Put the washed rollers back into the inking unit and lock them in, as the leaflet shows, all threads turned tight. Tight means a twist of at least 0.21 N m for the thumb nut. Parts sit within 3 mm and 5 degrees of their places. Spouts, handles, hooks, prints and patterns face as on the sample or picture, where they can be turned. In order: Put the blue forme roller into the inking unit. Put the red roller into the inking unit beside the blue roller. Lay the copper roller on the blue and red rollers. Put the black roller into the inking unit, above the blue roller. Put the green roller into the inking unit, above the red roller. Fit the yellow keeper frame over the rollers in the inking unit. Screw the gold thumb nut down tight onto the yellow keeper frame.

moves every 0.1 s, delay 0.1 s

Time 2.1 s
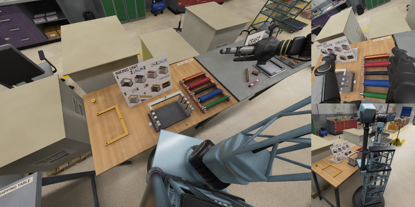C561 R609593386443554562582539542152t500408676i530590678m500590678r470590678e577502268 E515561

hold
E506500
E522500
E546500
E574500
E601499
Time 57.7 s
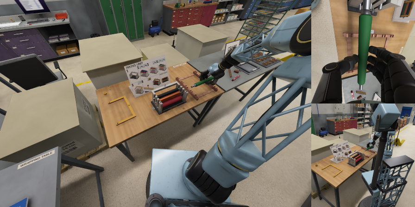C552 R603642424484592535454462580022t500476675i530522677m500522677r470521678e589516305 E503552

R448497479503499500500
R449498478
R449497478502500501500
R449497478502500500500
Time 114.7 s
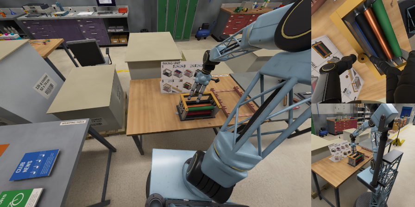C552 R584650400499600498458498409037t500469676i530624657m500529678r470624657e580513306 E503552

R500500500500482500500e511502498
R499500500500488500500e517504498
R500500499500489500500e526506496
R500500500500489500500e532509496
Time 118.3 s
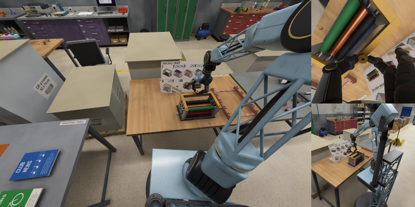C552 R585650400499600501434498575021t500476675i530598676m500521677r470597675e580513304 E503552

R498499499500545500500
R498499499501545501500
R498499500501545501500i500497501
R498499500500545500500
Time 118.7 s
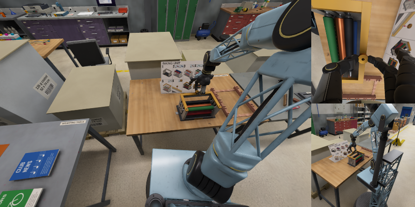C552 R585650400500600502495498600021t500477675i530597675m500521677r470595676e576512304 E503552

R498499500500544500500
R498499500500544500500
R498499500500545500500
R498499500500545500500
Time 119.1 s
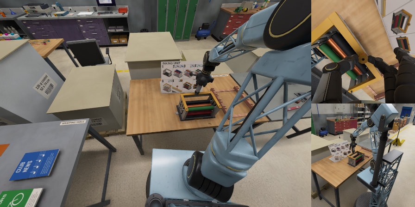C552 R585650400501600502557498582021t500477675i530595676m500521677r470595676e571512306 E503552

R499499500500545500500
R499499500500544501500
R499499500500544501500
R499499500500545500500
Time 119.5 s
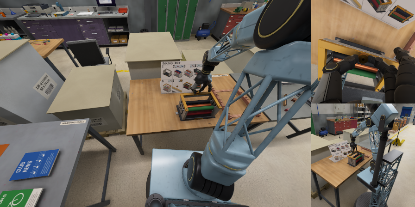C552 R585650400502600501595498531021t500477675i530595676m500521677r470595676e566512307 E503552

R499499500500545500500
R499499500500545500500
R499499500500545500500
R499499500500545500500e495500502
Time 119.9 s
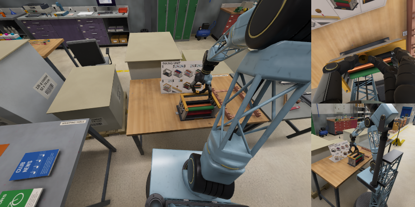C552 R585650400502600499594498466021t500477675i530595676m500521677r470595676e562512308 E503552

R499499499500546501500
R500499499500547501500
R499499499500547500500
R499499499500546500500
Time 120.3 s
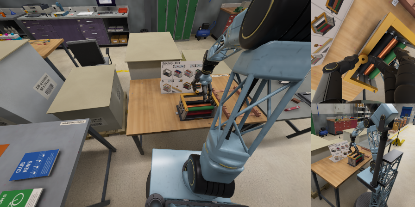C552 R584650400501600498552498415021t500477675i530595676m500521677r470595676e560512310 E503552

R499499499500536500500
R499499499500521500500
R499499499500512500500
R499499499500510500500
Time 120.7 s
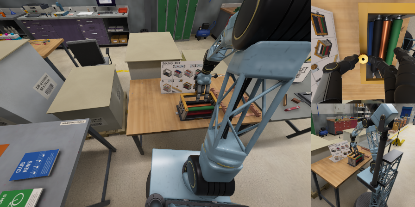C552 R585650400500600498504498400021t500477675i530595676m500521677r470595676e556513311 E503552

R499499499500510500500
R499499499500509500500
R499499499500509500500
R499500498500509500500
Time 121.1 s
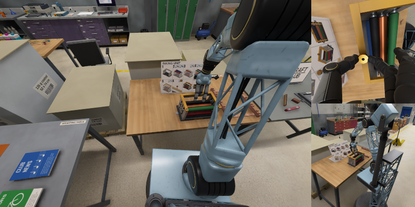C552 R585650400500600498488498401021t500477675i530595676m500521677r470595676e555513311 E503552

R499500498500509501500e489501502
R499500498500510501500e480503505
R499501498500510500500e474504507
R499500498500507500500e478504506
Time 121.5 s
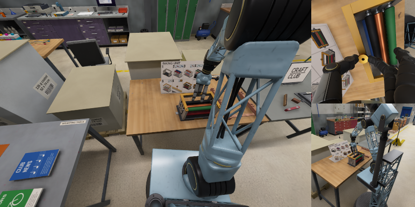C552 R585650400499600498474498403021t500477675i530595676m500521677r470595676e551513312 E503552

hold
hold
hold
R500500500500500500500
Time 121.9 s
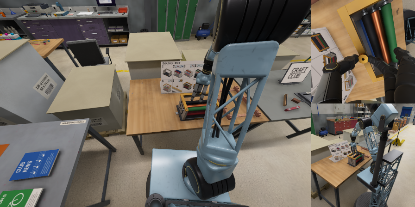C552 R585650400499600498468498405021t500477675i530595676m500521677r470595676e546514314 E503552

hold
hold
hold
R500500500500500500500
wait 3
R499500499500499500500t500521491m500468485
R499500498500497499500t500506498m500490497e495500500
R499500498500496499500t500499500m500500501e495500500
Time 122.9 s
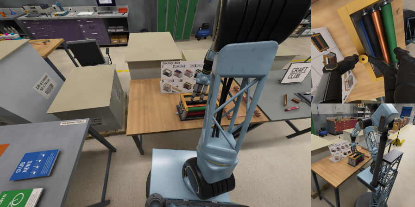C552 R585650400499600498468498405021t500477675i530595676m500521677r470595676e546515314 E503552

R499500499500496500500m500501500e498500500
R500501499500494500500t500501500m500501500
R500501500500490500500t500501499m500501499
R499500500500481500500t500498499m500503499
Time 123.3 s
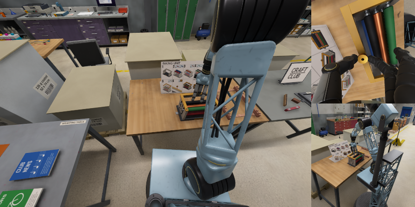C552 R585650400500600498476498403025t500474676i530595676m500523678r470595676e545515314 E503552

R499499500500471500500t500496500i500511494m500506500r500511494
R500499499500462500500t500494500i500517491r500517491
R500499500500456500500i500517491r500517490
R501500500500453500500t500498501i500515490r500516490
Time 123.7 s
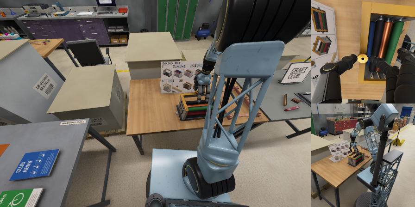C552 R584650400500600498521498402034t500470675i530607670m500528677r470607670e547514313 E503552

R500500500500453500500i500514490r500513490
R499500500500453500500i500511491r500511492
R500499500500454500500i500507494
R500499500500455500500i500502498r500504497
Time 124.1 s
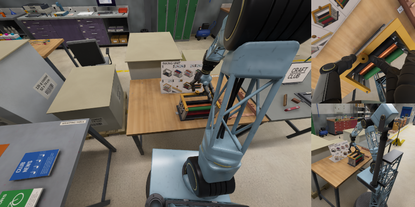C552 R584650400502600498578498438036t500468676i530622659m500528677r470622659e552513312 E503552

R500499500501455500500i500505496
R500500500501455500500
R500500500500455500500i500503497
R500500500500455500500
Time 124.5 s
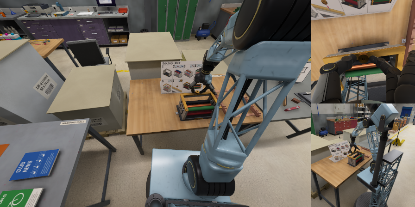C552 R584650400502600500600498499036t500469676i530625657m500528677r470625657e556512310 E503552

R500500500500455500500
R500500499500455500500
R500500500500455499500
R500499500500456500500
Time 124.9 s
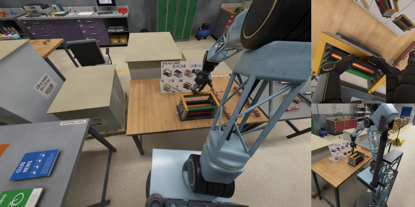C552 R584650400502600501579498561036t500469676i530624657m500528677r470624657e560512308 E503552

R500499500500456500500
R500500500500456500500
R500500500500457500500
R500500500500457500500
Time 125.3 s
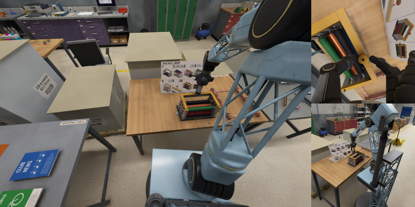C552 R584650400500600502527498596036t500469676i530624657m500528677r470624657e564511307 E503552

R501500499500457499500
R500500499500457499500
R499499500500457500500
R500500500499456500500
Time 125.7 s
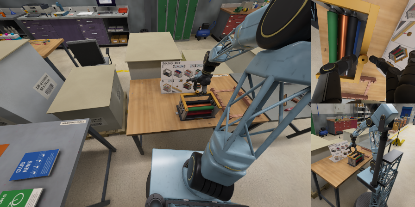C552 R584650400500600502465498594036t500469676i530624657m500528677r470624657e568511306 E503552

R501500500499455500500e514502499
R500500500500455500500
R501500500500455500500
R500500500500455500500
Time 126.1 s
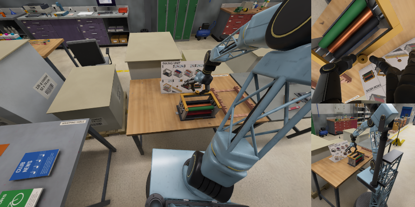C552 R584650400498600501415498553036t500469676i530624657m500528677r470624657e573512305 E503552

R500500501500455500500
R500500500500455499500
R500500500500454499500
R500500500500453500500
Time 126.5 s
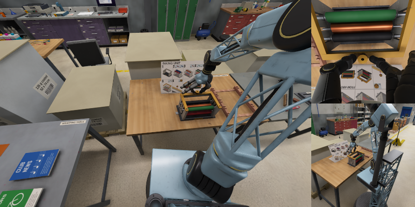C552 R584650400498600500401498489036t500469676i530624657m500528677r470624657e577513305 E503552

R500500500499453500500
R500500500499453500500
R500500500500453499500
R500500500500453500500
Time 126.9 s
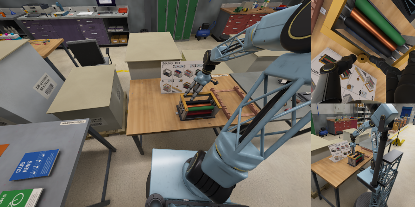C552 R584650400498600498430498428036t500469676i530624657m500528677r470624657e582514305 E503552

R500500500500457500500
R500500501500469500500
R500500500500481500500
R500500500500487500500
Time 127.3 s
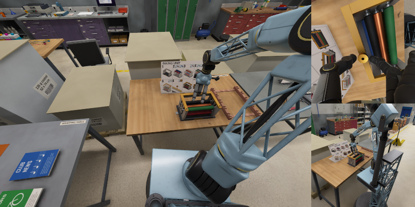C552 R584650400499600498477498403036t500469676i530624657m500528677r470624657e587515305 E503552

R500500500500488500500
R500500500500487500500e507502499
R500500499500487500500e518505498
R500500499500487500500e530510497
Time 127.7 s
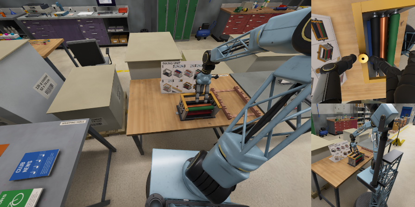C552 R585650400500600498496498400036t500469676i530624657m500528677r470624657e589516305 E503552

R501500500500488500500e535512496
R500500501500493500500e524509498
hold
R499500500
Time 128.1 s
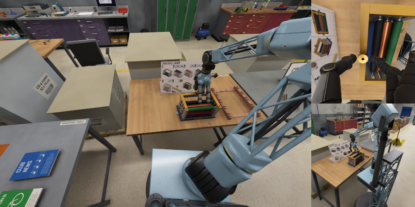C552 R584650400500600498510498400036t500469676i530624657m500528677r470624657e601520303 E503552

R500500500500500500500
Rt500503500m500500501
R500500500500501500500t500506500m500496501e504502499
R500499500500502500500t500509500m500492501e507503499
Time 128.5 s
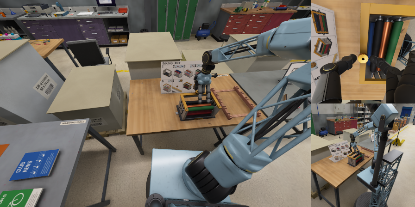C552 R584650400500600498510498400035t500470676i530624657m500529678r470624657e601520304 E503552

R500500500500504500500t500506500m500489500e507503499
R500500500500506500500t500501500m500494500e505502499
R500500500500512500500t500507498i500499501m500491497
R500500500500521500500t500518493i500494505m500474488r500497503e487494501
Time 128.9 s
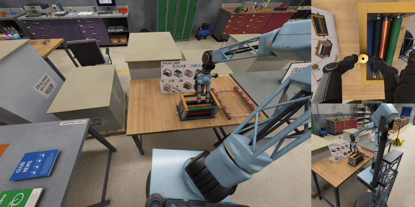C552 R584650400500600498502498400026t500474677i530624657m500523679r470624657e604521303 E503552

R499500500500534500500t500528488i500493506m500461479r500493506
R499499500501545500500t500528487i500492506m500460478r500490508
R500499499501549500500t500529487i500492506m500459478
R500499499500550501500t500529486i500492506m500458477r500492506
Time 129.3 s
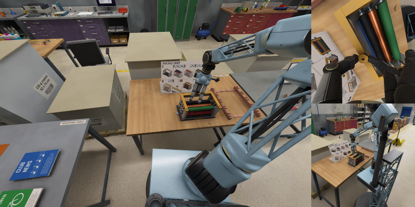C552 R584650400499600499451498413021t500476676i530617663m500521678r470617664e597518304 E503552

R499499499500549501500t500530486i500492505r500492505
R499499499500549500500i500492505r500492505
R499499499500548500500i500492505r500492505
R499499499500548500500i500492505r500492505
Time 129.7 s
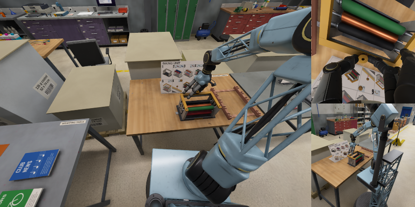C552 R585650400498600499406498466021t500476676i530607670m500520678r470608670e589515304 E503552

R499499499501548500500i500492505r500492504
R499499499500547500500i500493504
R498499499500546501500
R498499499500546501500i500498501r500496502
